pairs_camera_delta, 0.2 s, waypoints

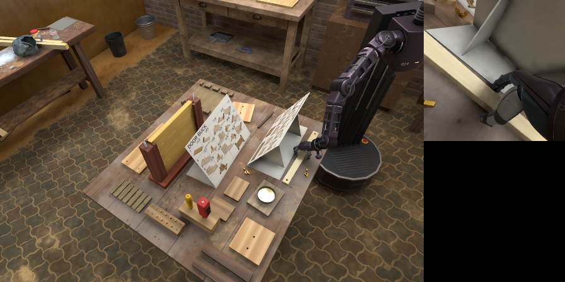R 495 82 1475, 8 63 77, -81 -41 41, 55, tips 12 6 104, 20 73 106, 6 73 105, -8 33 55, -18 33 50. Base. Camera 1232, -8 -64 -77

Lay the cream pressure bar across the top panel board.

position x=+0 y=+0 z=+0 grip=-22 thumb thumb_x=+1 thumb_y=+13 thumb_z=+0 index index_x=+0 index_y=-11 index_z=+0 middle middle_x=+0 middle_y=-12 middle_z=+0 ring ring_x=+0 ring_y=+0 ring_z=+0 little little_x=+0 little_y=-1 little_z=-1 | base forward=+0 left=+0 turn_left=+0.0
